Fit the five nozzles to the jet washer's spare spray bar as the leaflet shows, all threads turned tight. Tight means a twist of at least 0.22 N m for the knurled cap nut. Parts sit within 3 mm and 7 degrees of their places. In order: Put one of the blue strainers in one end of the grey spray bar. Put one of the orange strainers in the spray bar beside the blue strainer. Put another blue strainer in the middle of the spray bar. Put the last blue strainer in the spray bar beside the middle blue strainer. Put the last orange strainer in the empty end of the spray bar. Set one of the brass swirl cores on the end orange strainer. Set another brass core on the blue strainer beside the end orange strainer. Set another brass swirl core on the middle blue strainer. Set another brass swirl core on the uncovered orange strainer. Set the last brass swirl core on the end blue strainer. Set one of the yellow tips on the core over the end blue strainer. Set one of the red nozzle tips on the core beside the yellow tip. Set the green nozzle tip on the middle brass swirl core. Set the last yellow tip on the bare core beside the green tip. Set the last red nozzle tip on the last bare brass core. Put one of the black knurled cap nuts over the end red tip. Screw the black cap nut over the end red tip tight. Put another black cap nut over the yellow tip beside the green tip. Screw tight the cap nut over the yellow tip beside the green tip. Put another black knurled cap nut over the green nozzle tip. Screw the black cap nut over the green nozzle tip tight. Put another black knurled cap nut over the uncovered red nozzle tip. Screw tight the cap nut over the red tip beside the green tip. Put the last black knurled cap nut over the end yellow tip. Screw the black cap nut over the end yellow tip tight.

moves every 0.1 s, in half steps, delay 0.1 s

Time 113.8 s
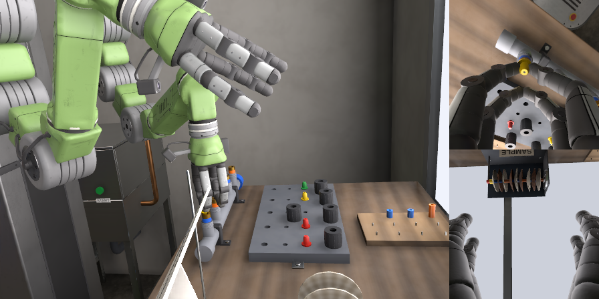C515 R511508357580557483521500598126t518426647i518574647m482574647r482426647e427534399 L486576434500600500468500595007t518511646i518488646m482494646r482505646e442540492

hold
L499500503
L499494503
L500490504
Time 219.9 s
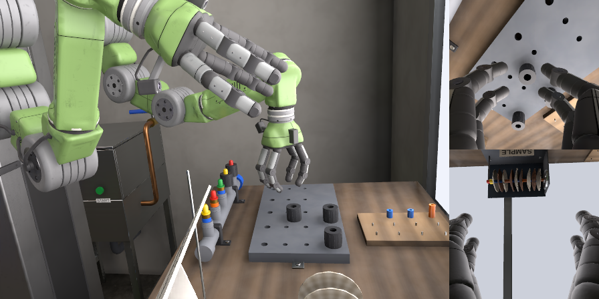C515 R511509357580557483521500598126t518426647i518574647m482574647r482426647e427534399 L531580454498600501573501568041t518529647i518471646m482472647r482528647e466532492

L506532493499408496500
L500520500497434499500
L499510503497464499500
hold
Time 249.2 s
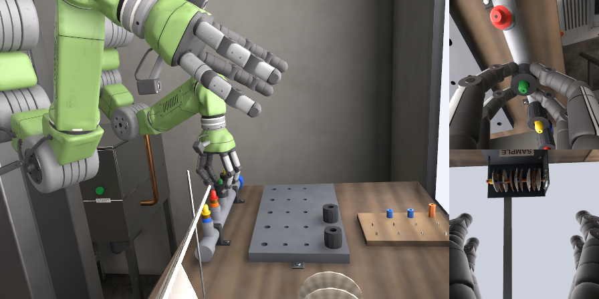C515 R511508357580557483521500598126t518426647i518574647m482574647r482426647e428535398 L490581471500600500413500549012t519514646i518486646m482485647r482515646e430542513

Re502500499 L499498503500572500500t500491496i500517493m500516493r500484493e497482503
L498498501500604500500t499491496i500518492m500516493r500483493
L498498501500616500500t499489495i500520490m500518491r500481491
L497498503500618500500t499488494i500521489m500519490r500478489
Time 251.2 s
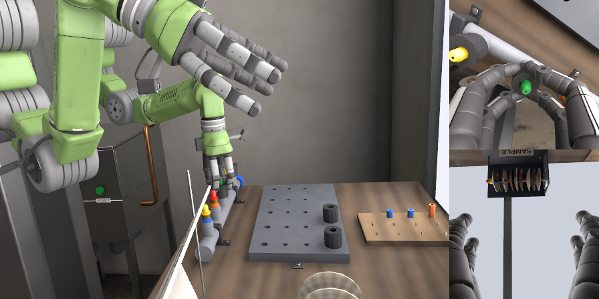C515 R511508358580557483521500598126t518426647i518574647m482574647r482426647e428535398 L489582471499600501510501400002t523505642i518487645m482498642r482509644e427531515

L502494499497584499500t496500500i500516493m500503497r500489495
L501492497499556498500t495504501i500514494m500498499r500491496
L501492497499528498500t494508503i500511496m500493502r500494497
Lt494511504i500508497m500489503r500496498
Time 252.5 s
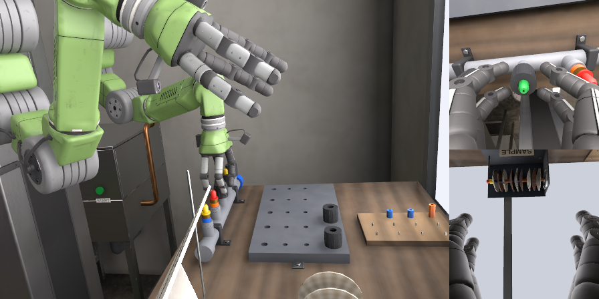C515 R512509357580557483521500598126t518426647i518574647m482574647r482426647e428535398 L490581471500600500467500405041t519529647i518471647m482470646r482527647e428530515

L496468501r500501500
L504462499500486500500
L517466493500460500500m500502500
L538472487500430500500m500501500
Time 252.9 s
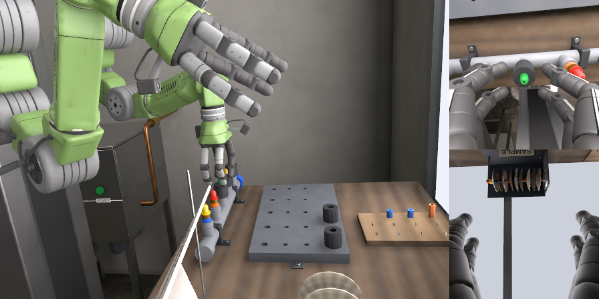C515 R511508357580557483521500598126t518426647i518574647m482574647r482426647e428535398 L491574470500600500479500402041t518529647i518472647m482471646r482528647e430527513

L558478479500408500500
L577484472500396500500
L588490468500390500500
L594494465499390498500
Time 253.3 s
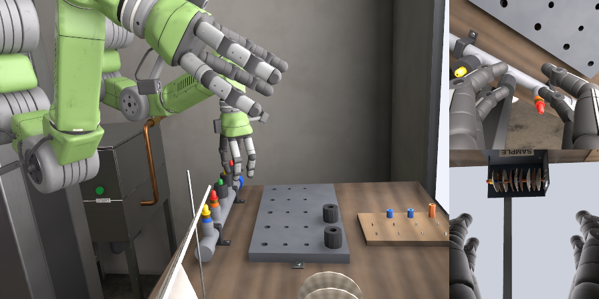C515 R511509357580557483521500598126t518426647i518574647m482574647r482426647e428535398 L507570464499600501550501414041t518529647i518472647m482471646r482528647e445528504

L596498465499390498500
L596504467499390498500
L596508467499390498500
L594516465499390496500
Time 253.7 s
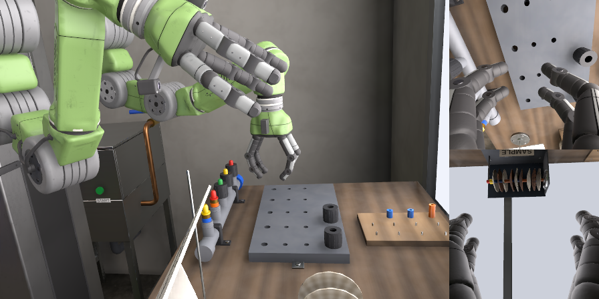C515 R511508357580557483521500598126t518426647i518574647m482574647r482426647e428535398 L528571456499600501597502477041t518529647i518472647m482471646r482528647e464527494

L594522465499390496500
L586530468499390496500
L575536473499390496500
L558542479499392496500
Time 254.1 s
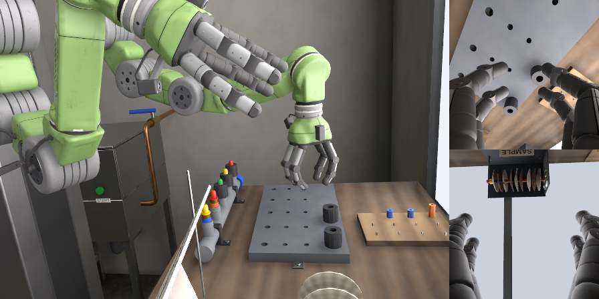C515 R511509357580557483521500598126t518426647i518574647m482574647r482426647e428535398 L547578449499600501584501555041t518529647i518472647m482471646r482528647e480522486

L538542487499392496500
L519536495499402496500
L507528497499424498500
L500516500497452499500
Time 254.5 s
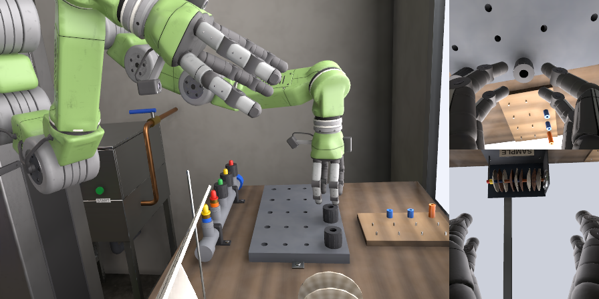C515 R511508357580557483521500598126t518426647i518574647m482574647r482426647e428535398 L553585447499600501529500596041t518529647i518472647m482471646r482528647e485517484

L497506503497478499500
L497502503499494498500
hold
hold
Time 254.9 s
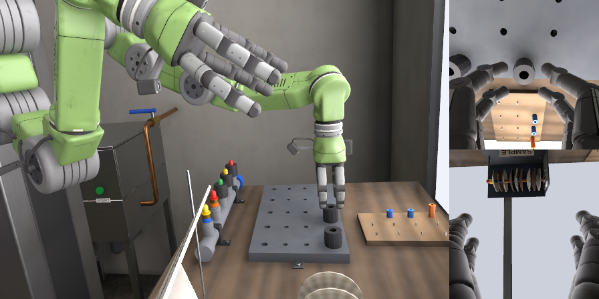C515 R511508357580557483521500598126t518426647i518574647m482574647r482426647e428535398 L553586447500600500520500598041t518529647i518472647m482471646r482528647e485517484

hold
hold
L495498504
hold
hold
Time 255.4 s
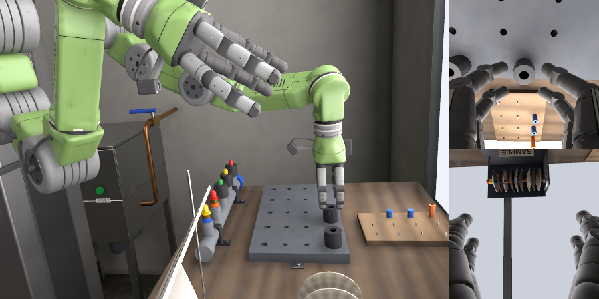C515 R511509357580557483521500598126t518426647i518574647m482574647r482426647e428535398 L552586447500600500520500598041t518529647i518472647m482471646r482528647e485518484

hold
L499512503t500493500i500506500m500505500r500494500
L499524503t500488500i500511500m500511500r500489500
L499528503t500487499i500512500m500512500r500488500e506482498
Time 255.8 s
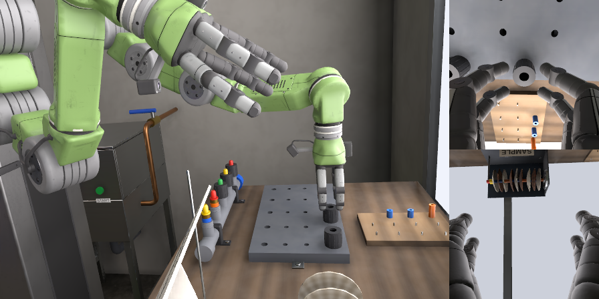C515 R511508357580557483521500598126t518426647i518574647m482574647r482426647e428535398 L553589447500600500520500598030t518522647i518477647m482476646r482523647e485517484

L499522503t500494499i500511500m500512500r500489500
L497514503t500494500i500505500m500505500r500494500
L497508503i500504500m500505500r500496500
L497504503t500494498i500509496m500508497r500491496
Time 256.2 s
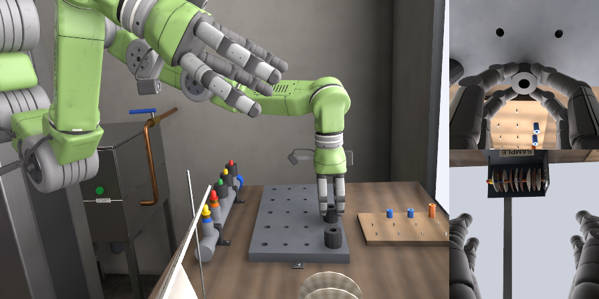C515 R511509357580557483521500598126t518426647i518574647m482574647r482426647e427535399 L553592447500600500520500598013t518514647i518485647m482485647r482515647e486515484

Lt500489495i500518492m500517493r500482492
Lt500488494i500520491m500519491r500480491
L497500503t500491495i500516493m500515493r500484493
Lt500492496i500514494m500513494r500486494
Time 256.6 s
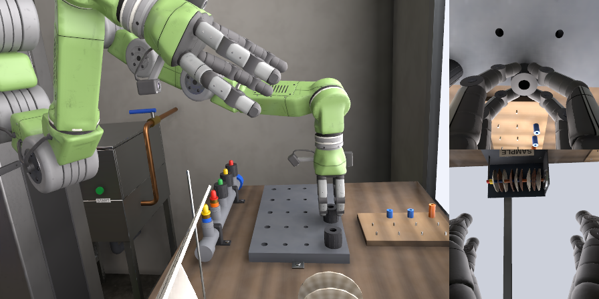C515 R511509357580557483521500598126t518426647i518574647m482574647r482426647e427535398 L553593447500600500520500598007t519511645i518488645m482488645r482512646e486515483

Lt499493497i500513494m500512495r500487494
Lt499492497i500514494r500486494
Lt499492496m500514494r500485493
hold
Lm500513494
Lt500491496i500515493m500514494r500484493
L497498503t500490496i500516492m500515493r500483492
L497494503t499489496i500518492m500517493r500482492
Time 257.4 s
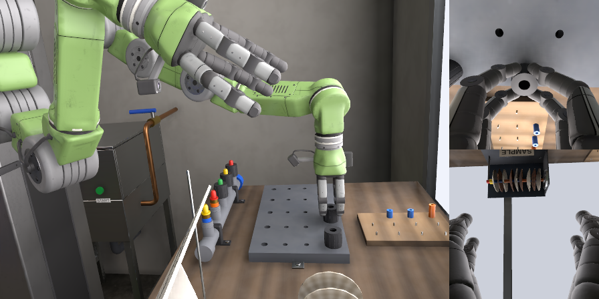C515 R511508357580557483521500598126t518426647i518574647m482574647r482426647e427535398 L553593447500600500520500598007t519512645i518489645m482489645r482512646e486515483

L497488503m500517492
L497476503
L495466504500498500500t499490496i500516493m500515493r500483493
L488450503500484500500t499491496i500515494m500514494r500484493
